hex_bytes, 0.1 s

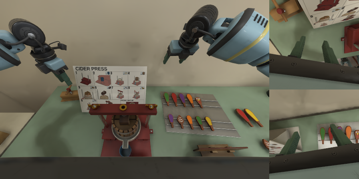R 210 260 444, -3 91 41, 100 0 7, 80. L -341 300 327, 1 100 -1, 89 -1 -46, 44. Base. Head 0 48. Camera 552, 0 74 67, 100 0 0

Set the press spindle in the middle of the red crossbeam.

80080080080080080045C85070A8A180A8016ED98C800800800800800
